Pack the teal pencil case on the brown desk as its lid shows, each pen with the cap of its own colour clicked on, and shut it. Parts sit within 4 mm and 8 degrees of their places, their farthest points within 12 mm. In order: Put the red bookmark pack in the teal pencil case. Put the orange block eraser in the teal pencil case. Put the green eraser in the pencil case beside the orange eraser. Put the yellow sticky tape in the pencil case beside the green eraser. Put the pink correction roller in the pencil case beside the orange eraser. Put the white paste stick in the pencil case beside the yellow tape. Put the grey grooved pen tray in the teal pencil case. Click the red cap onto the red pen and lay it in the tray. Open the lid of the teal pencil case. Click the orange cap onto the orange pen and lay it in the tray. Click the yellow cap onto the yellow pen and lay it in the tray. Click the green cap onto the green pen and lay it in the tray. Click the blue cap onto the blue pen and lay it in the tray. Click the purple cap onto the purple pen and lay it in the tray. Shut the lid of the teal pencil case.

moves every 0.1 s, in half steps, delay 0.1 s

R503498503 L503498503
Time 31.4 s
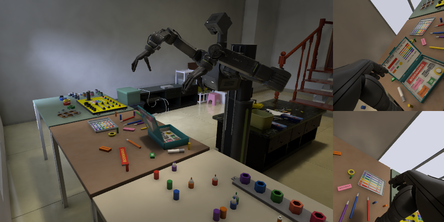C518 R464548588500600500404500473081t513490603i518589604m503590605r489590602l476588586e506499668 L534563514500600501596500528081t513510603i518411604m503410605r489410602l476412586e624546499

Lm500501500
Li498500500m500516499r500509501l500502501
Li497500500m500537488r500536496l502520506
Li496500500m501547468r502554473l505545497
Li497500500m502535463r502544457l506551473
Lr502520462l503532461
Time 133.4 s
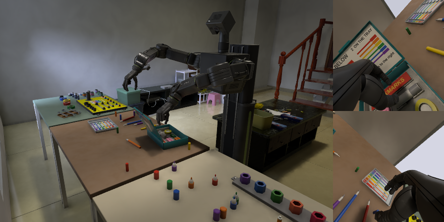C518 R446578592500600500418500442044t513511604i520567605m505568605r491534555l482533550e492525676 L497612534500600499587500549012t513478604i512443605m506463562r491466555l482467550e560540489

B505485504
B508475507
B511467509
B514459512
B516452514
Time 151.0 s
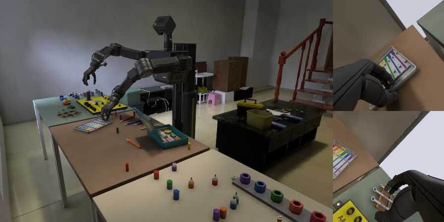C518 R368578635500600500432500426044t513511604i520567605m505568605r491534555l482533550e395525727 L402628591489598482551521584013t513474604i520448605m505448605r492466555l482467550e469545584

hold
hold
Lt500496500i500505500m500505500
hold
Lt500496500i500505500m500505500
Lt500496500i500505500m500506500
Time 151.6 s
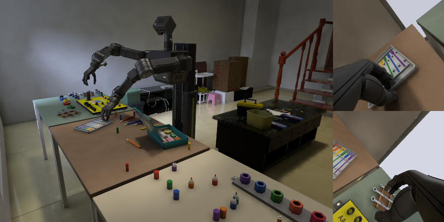C518 R368578635500600500432500426044t513511604i520567605m505568605r491534555l482533550e395525727 L402628591489598482551521584006t513470604i520452605m505452605r492466555l482467550e469545584

L503500500t500496500i500505500m500506500
Lt500496500i499505500
L503490500t500493497i498504498m499504497
L503476500t502478489i497511494m498511492r500500498l500500498
L502452499t505466478i495517490m498517488
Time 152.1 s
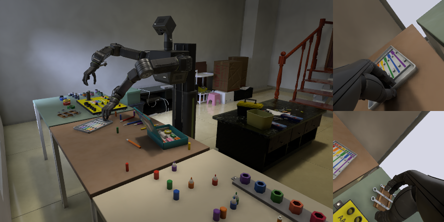C518 R368578635500600500432500426044t513511604i520567605m505568605r491534555l482533550e395525727 L402628591489598482551521584000t513468604i520456606m505456605r492466555l482467550e469545584

L503432497498502501500t506463476i495519490m497518488r500500497l500500498e509452489
L503420503495512504500l500500498
L499416508488524508500m497520487r500500498
L493436519482538513500t506466478i494520489r500500498l500500498
L483470533479546518500t506467478m497521486r500500498
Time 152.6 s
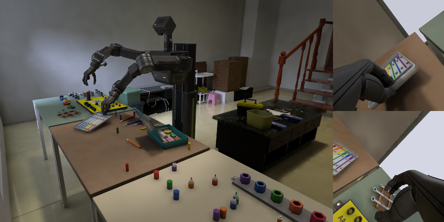C518 R368578635500600500432500426044t513511604i520567605m505568605r491534555l482533550e395525727 L401615592486597480556525579000t513464603i520456606m506456606r492466552l482467547e472535582

L480498538480546520500e499516498
L482508534483538517500r500500498l500499498e504538489
L488506523489526512500e507536486
L496502511494516508500
L501500504m497521485r500499499l500499499
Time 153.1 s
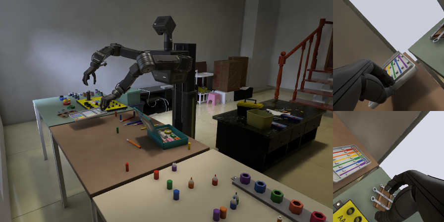C518 R368578635500600500432500426044t513511604i520567605m505568605r491534555l482533550e395525727 L397614597470592474571539559000t513464603i521456605m506456606r492466549l482466544e472539580

hold
hold
Lr499499499
hold
Le506518492
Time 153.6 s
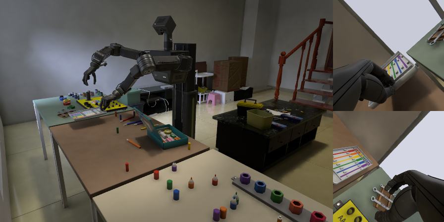C518 R368578635500600500432500426044t513511604i520567605m505568605r491534555l482533550e395525727 L397614598468591475572541557000t513464603i521456605m506456606r492465548l482465543e473539580

Re499506498 Le522554476
L503498500e535588464
Le545610464
L502498496e549618471
Le549620484
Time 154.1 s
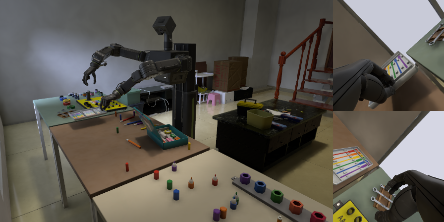C518 R368578634500600500432500426044t513511604i520567605m505568605r491534555l482533550e395525727 L397614598469592475572540557000t513464603i521456605m506456606r491465547l482465543e479554574

L505492490500498503500e546602489
L511476485
L525460471501500502500e533496471
L545444448e551458448
L571434426503502500500t506468479m497522484r500499499e576442432
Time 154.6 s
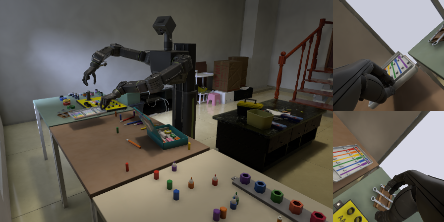C518 R368578635500600500432500426044t513511604i520567605m505568605r491534555l482533550e395526727 L399610596469592475571540557000t513464603i521456605m506456606r491465547l482465543e487562570

L600432408e612448422
L620434400503508500500e648446417
L631440403503528500500e686450424
L634448411503552497500e722448439
L639454422503572497500
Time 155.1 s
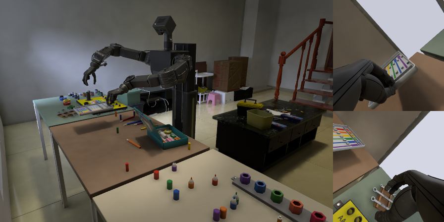C518 R368578634500600500432500426044t513511604i520567605m505568605r491534555l482533550e395525727 L418598578467592479576539552000t513464603i521456605m506456606r491464547l482465543e516552554

L635460434502580499500
L620466449503574500500
L599470462503564500500
L584476472503556500500
L574478476504552502500
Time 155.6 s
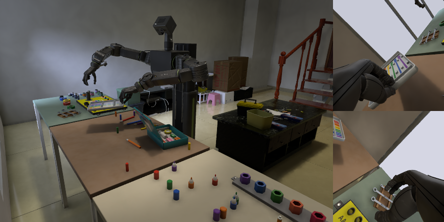C518 R368578634500600500432500426044t513511604i520567605m505568605r491534555l482533550e394526727 L442592567464593497593536512000t513464603i521456605m506456606r491464547l482465543e552543555

L567482477503546503500
L563482478503544503500
L561484482503544503500
L566486485503552503500
L579486487501566502500
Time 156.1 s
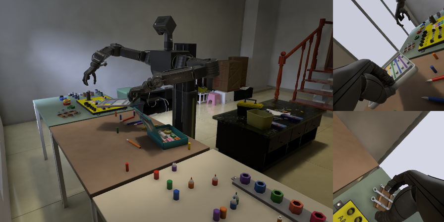C518 R368578634500600500432500426044t513511604i520567605m505568605r491534555l482533550e394526727 L455589563466593509592535483000t513464603i521456605m506456606r491464547l482465543e564542560

L590488491503580500500
L591492493504590502500
L580500497504592502500
L561508500503586500500
L541514502502574499500t506468480i494521488
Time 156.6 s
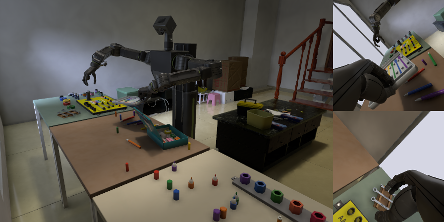C518 R368578634500600500432500426044t513511604i520567605m505568605r491533555l482533550e394526727 L471589562475593526571536439000t513464603i521456605m506456606r491464547l482465543e564543559

L525514502502560499500
L513514502502544499500
hold
hold
hold
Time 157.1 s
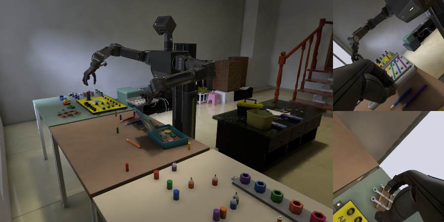C518 R368578634500600500432500426044t513511604i520567605m505568605r491533555l482533550e394526727 L476591562485593533547536419000t513464603i520456605m506456606r491464547l482465543e556543556

hold
hold
L501498502
hold
L500498503
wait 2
B500502500
B500509500
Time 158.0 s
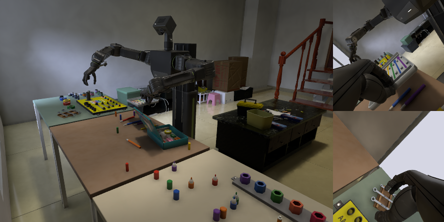C518 R368578634500600500432500426044t513511604i520567605m505568605r491533555l482533550e395526726 L475591562486593533546536419000t513464603i520456605m506456606r491464547l482465543e556543556

Lt505469481m497522483 B500520500
B500532500
B501542501
B501551501
B501558501
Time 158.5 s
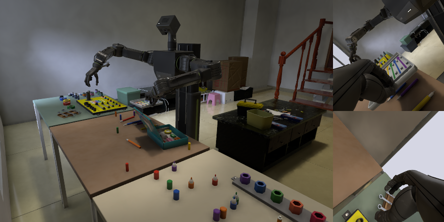C518 R378578620500600500433500426044t513511604i520567605m505568605r491533555l482533550e405525712 L486591548486593533546536419000t513465603i519456605m506456605r491464547l482465543e566543542

B500563500
L504498502500502500500 B500566500
B501566500
B501564501
B501559501
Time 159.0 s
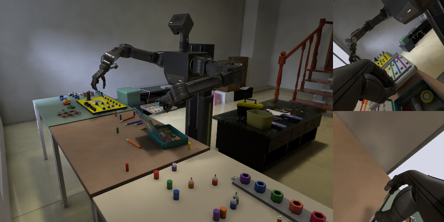C518 R399578593500600500433500426044t513511604i520567605m505568605r491533555l482533550e425526685 L506592521486593534546536419000t513465603i519456605m506456605r491464547l482465543e586543515

B500553501
L498496507 B500544500
Le495494497 B500534500
B501522500
B500511500
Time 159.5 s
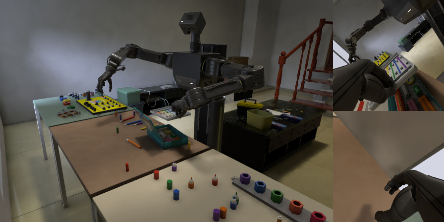C518 R412577575500600500433500426044t513511604i520567605m505568605r491533555l482533550e437525668 L520592503486593534546536419000t513465603i519456605m506456605r491464547l482465543e598543498

hold
hold
hold
hold
hold
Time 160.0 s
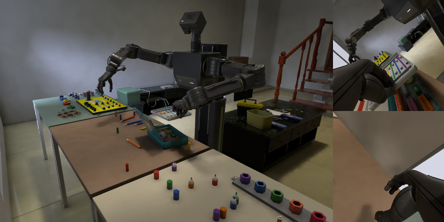C518 R411578575500600500433500426044t513511604i520567605m505568605r491533555l482533550e438525668 L519591504487593533546536419000t513465603i519456605m506456605r491464547l482465543e599542498

hold
hold
hold
L500510500
L499522498
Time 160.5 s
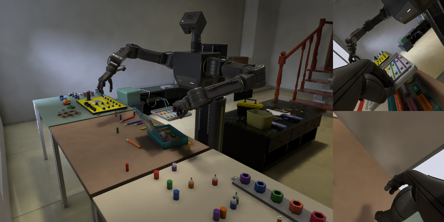C518 R412578575500600500433500426044t513511604i520567605m505568605r491534555l482533550e438525667 L519592503487593533546536419000t513465603i519456605m506456605r491464547l482465543e599543498

L499540498
L497552500
L498552501
L501544502
L501526502
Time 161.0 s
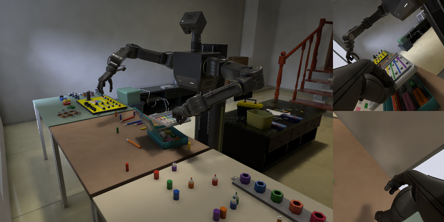C518 R412578575500600500433500426044t513511604i520567605m505568605r491534555l482533550e438525667 L519601503487593534546536419000t513465603i519456605m506456605r491464547l482465543e596545497

hold
hold
Lm497523482
hold
hold
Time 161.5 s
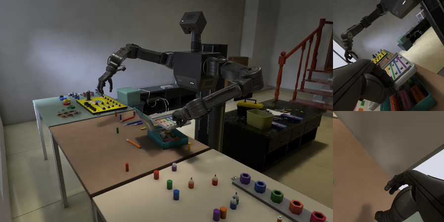C518 R412578575500600500433500426044t513511604i520567605m505568605r491533555l482533550e438525667 L519602503487593533546536419000t513465603i519456605m505456605r491464547l482465543e596545497

L494512500502502499500
L489524496500504497500
L482540494502506496500t504470482
L479548494502506496500
L485548497
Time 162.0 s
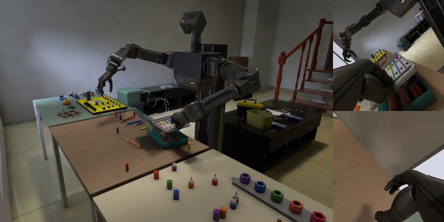C518 R412578575500600500433500426044t513511604i520567605m505568605r491533555l482533550e438525667 L517608502489593535544536418000t512465603i519456605m505456605r491464547l482465543e591547496

L492540499
L497532503e479508497
L500524503
L500514503
hold
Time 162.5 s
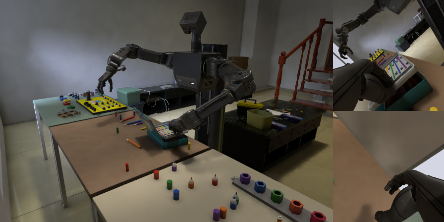C518 R412578575500600500433500426044t513511604i520567605m505568605r491533555l482533550e438525668 L515614502490593535544536417000t512465603i519456605m505457605r491464547l482465543e586549495

L501502502
hold
hold
L494498502
L490500503
L487500503
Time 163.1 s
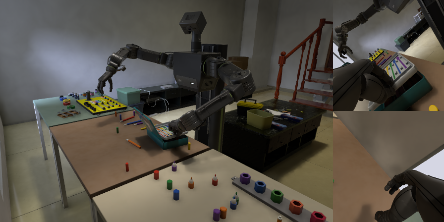C518 R412578575500600500433500426044t513511604i520567605m505568605r491533555l482533550e438525668 L515615502490593535544536417000t512465603i519456605m505457605r491464547l482465543e586550495

L490504503498500501500
L495506504497500505500
L501510504495502510500
L505514506495500512500
L507516505494500511500
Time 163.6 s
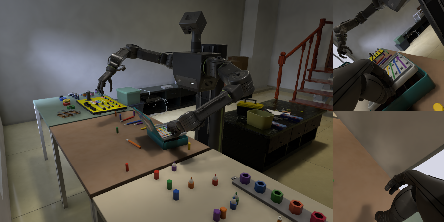C518 R412578575500600500433500426044t513511604i520567605m505568605r491533555l482533550e438525668 L513617502487594533542535416000t512465603i519456605m505456605r491464547l482465543e586550495

L505516503497500508500
L504512502
hold
hold
hold
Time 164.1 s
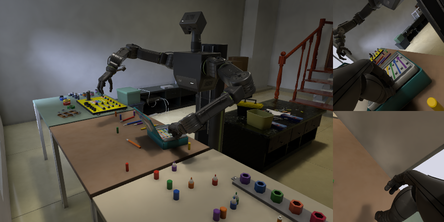C518 R412578575500600500433500426044t513511604i520567605m505568605r491533555l482533550e438525668 L514619502484594531541535416000t512465603i519456605m505456605r491464547l482465543e587551495

hold
Rt500503500i500497500m500497500 Lt503477488i496516492m498518487
Rt500509500i500495500m500491500 Lt501492497i499506498m499507496
Rt500511500i500495500m500490500 Lt500501500i500499500m500499500
Rt500504500i500495500m500495500 Lt500501500i499499500m500499500
Rt500504500i500495500m500496500 Lt500502500i499499499m500499499
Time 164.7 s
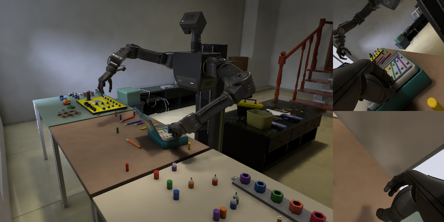C518 R412578575500600500433500426028t513519605i520562605m505559605r491534555l482533550e438525668 L514619502484594531541535416000t512466603i520454606m505454606r491464547l482465543e587551495

Rt500503499i500498499m500497499 Lt500503500i499499499m500499499
Rt501516496i499493498m500491497r500501498l500500499 Lt500507500i500495499m500494499r500501501l500501501
Rt500501500i500499500m500499500r500501500l501500500 Lt500514501i500490499m500489499l500500502
Rt501510497i499494499m500496498r500500499l501500499 Lt500516502i500491500m500491500r500502505l500501503
Rt499493502i500501501m500504502r500500501l500500501 Li500495500m500496500r500501504
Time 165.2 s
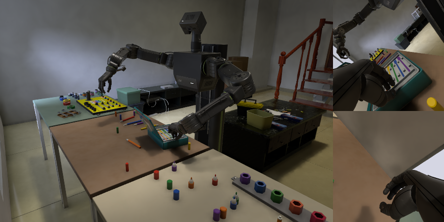C518 R412578575500600500433500426015t513527603i520556605m505553604r491534555l482533550e438525667 L514619502484593531541536416015t512473603i520446605m505446605r491465548l481465544e587551495

R503500503500498500500m500503501 Lt500502501i500499501l501502504
R505506506500492500500t499493502r500500501 Lr500500502
R509514511500482500500 L500496503t500496500
R518528518500466500500 L501480502r500500502l500500502
R525540526500450500500 L501462502499498498500
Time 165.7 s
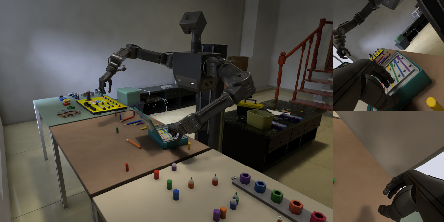C518 R412579576500600500437500422021t512522605i520556605m505556605r491534556l482533550e438527669 L514619502484593532541536416022t512478604i520444606m505444605r492466553l482467549e587551495

R533552532500434500500 L501444504496488498500r500500502
R538560538500424500500 L498432504495476497500
R541564539497416500500e504538536 L483420502492454494500
R542566540497414500500 L463410497489434491500r500500501
R542568540497412500500e503528519 L438400495487420488500e543458510
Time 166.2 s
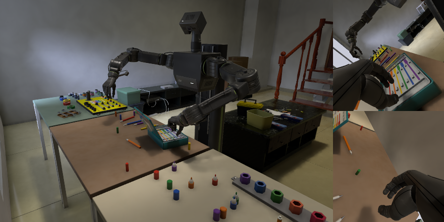C518 R419590582500600501478501402021t512522605i520556605m505556605r491534556l482533550e439534677 L513608502482595526554531422021t512477604i520444606m505444605r492466555l482467550e596546497

R541570541500412500500e500548513 L417392492487414488500e518454506
R541570541500412500500e497552503 L396388489488410486500
R541570541500412500500e497554497 L383390487490410485500
R542568540500412500500e497546490 L378396487494408484500
R542568540497414500500e496542483 L376406485494408484500
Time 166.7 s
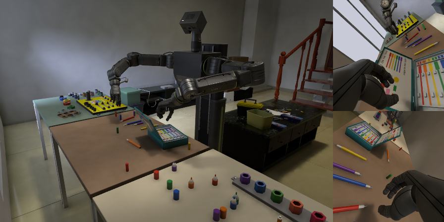C518 R427604590500600501536501407021t512522605i520556605m505556605r491534556l482533550e438543678 L495588499484598507591517463021t512477604i520444606m505444605r492466556l482467550e593535496

R540562537497420500500e495534478 L383422484497408484500
R537554534499428498500 L393438486497408484500
R528542526500442500500 L416466488500414484500
R521532519500458500500 L436490490500422484500
R513518512 L461508491501436489500
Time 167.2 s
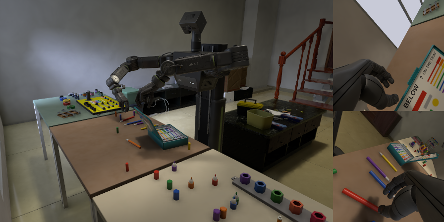C518 R433615596500600500576500435021t512522605i520556605m505556605r491534556l482533550e438548675 L475576496495600500598505521021t512477604i520444606m505444605r492466556l482467550e572519497

R508508506500488500500 L479516494501452492500
hold
L500508500500486497500
hold
hold
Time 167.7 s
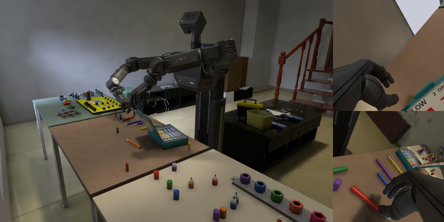C518 R435617597500600500581500441021t512522605i520556605m505556605r491534556l482533550e438549675 L471578495500600500589500545021t512477604i520444606m505444605r492466556l482467550e566517499

hold
hold
R504514502
R506530500501500502500
R507550502
R506560500
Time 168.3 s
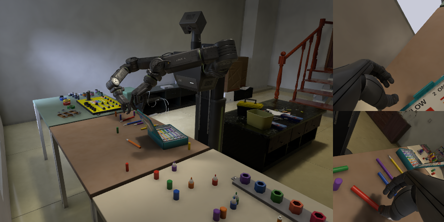C518 R435619597500600500581500441021t512522605i520556605m505556605r491534556l482533550e438551674 L471578495500600500589500545021t512477604i520444606m505444605r492466556l482467550e566517499

R504556502
R503546500
R503530500
hold
hold
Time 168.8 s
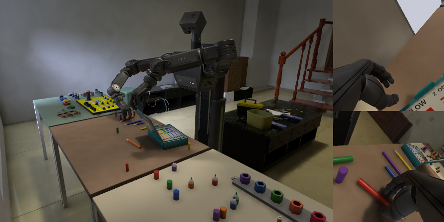C518 R435629597500600500581500441021t512522605i520556605m505556605r491534556l482533550e438555672 L471578495500600500589500545021t512477604i520444606m505444605r492466556l482467550e566517499

hold
hold
Rt500504500i500498500m500497500
Rt500506500i500496500m500495500
hold
R501502502t500507499i500495500m500495500
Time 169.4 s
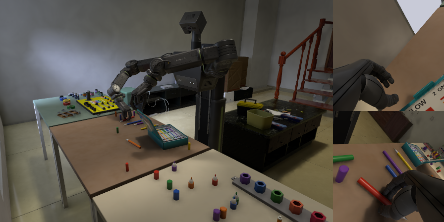C518 R435629597499600500581501441017t513523605i520553605m505553605r491534556l482533550e438555672 L471578495500600500589500545021t512477604i520444606m505444605r492466556l482467550e566517499

Rt500507499i500495500m500495500
Rt500507499i500495500m500495500
Ri500495500m500495500
Rt500503499i500499499m500499499
Rt501509497i499497498m500497498r500500499l501500499
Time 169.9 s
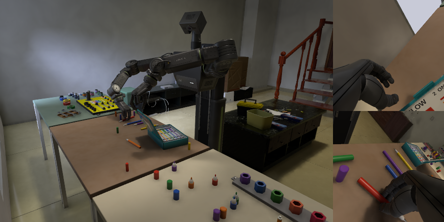C518 R435629597499600500581501441009t513527605i520548606m505548606r491534556l482533550e438555672 L471578495500600500589500545021t512477604i520444606m505444605r492466556l482467550e566517499

Rt501515495i499495498m499495497r500500497l501500498
R501498502t502517494i499494498m499493497
R503482500i499493498l501500498
R503464500500502500500r500500498l501500498e499482508
R501442502500514500500r500500498e500470518
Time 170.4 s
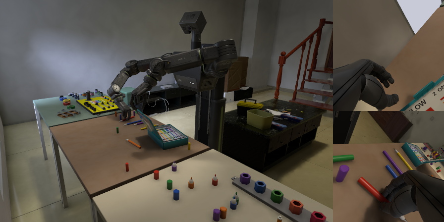C518 R435628597499600500581501441007t513529604i520548605m505548605r492534553l483533548e438554672 L471578495500600500589500545021t512477604i520444606m505444605r492466556l482467550e566517499

R503428500500528500500t501514495r500500498l500500498e503460531
R497420490500550500500
R492422478500570500500r500500498l500500498
R482430460499584498500
R476442444497590500500
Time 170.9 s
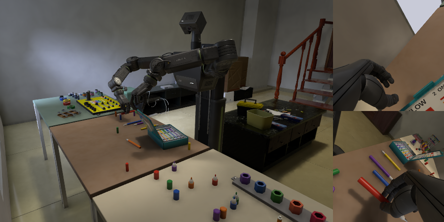C518 R434615595499600501562502421007t513529604i520548605m505548605r492534550l482533545e439546679 L471578495500600500589500545021t512477604i520444606m505444605r492466556l482467550e566517499

R468458430497594500500r500501498l500501499e491466481
R466472418497594500500e486462456
R463486411497594500500
R460496405497594500500
R459508403498596501500i499492497m500492496r500501499l500501499
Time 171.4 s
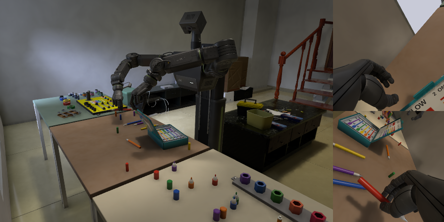C518 R428608581500600501503501400007t513529604i520548605m505548605r492535548l482534544e437540672 L471578495500600500589500545021t512477604i520444606m505444605r492466556l482467550e566517499

R458516402498596501500
R457526405497596503500
R459532409497596503500e497534384
R464540418498596504500e505540380 Le497506500
R467544428498596504500e512542379 Le494498502
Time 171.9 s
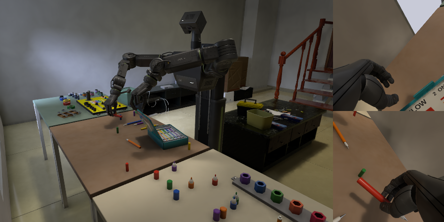C518 R419612563502600501443502418007t513528604i520548605m505548605r492535547l482535543e435543651 L471578495500600500589500545021t512477604i520444606m505444605r492466556l482467550e566517499

R476548444498594504500e518544389
R483548459498588504500e523546398
R490550477500570503500e523544422
R497552490500552503500e520540438
R499552498e516536463
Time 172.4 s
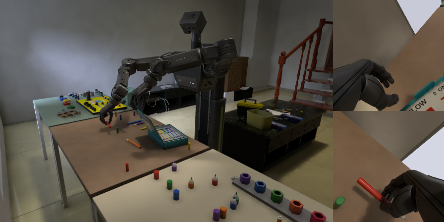C518 R415623553501600500407501464007t513528604i520548605m505548605r492535547l482535543e438551633 L471578495500600500589500545021t512477604i520444606m505444605r492466556l482467550e566516499

R501546502501516502500
R503532503
R503518503
hold
hold
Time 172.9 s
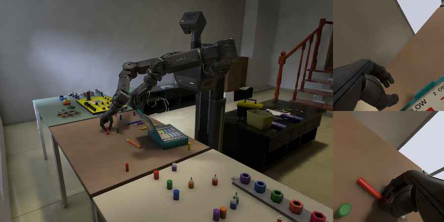C518 R415629553500600500404500471007t513528604i520548605m505548605r492535547l482535543e440554630 L471578495500600500589500545021t512477604i520444606m505444605r492466556l482467550e566517499

hold
Rt501511497i498494498m499494498r500501500
Rt500504499i499498499m500498499r500501500
Rt500499500i500501500m500501500r500499500
Rt500499500i501501500r500499500
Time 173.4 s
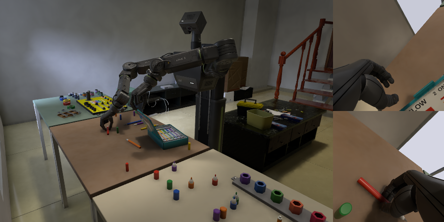C518 R415629553500600500404500471009t512527604i520549605m505548605r492536547l482535543e440554630 L471578495500600500589500545021t512477604i520444606m505444605r492466556l482467550e566517499

Rt500498500i501502500m500502500
Rt500498500i500503500m500503500
Rt500494500i500507500m500508500r500500501l500500501
Rt500493500r500498502l501498502
Ri500504500m500504500r500499505l500499504
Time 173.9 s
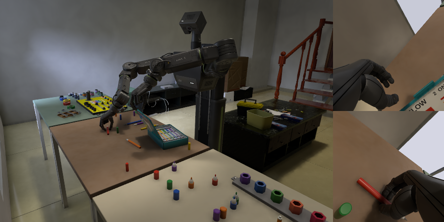C518 R415629553500600501404500471020t512522604i521555605m505555605r492534548l482534544e440554630 L471578495500600500589500545021t512477604i520444606m505444605r492466556l482467550e566517499

Rt500496500l500499503
Rt501500500r500500503
Rt500502500r500500502l500500501
Rt500503500l500500501
Rr500500503l501500503
hold
Rt500501500
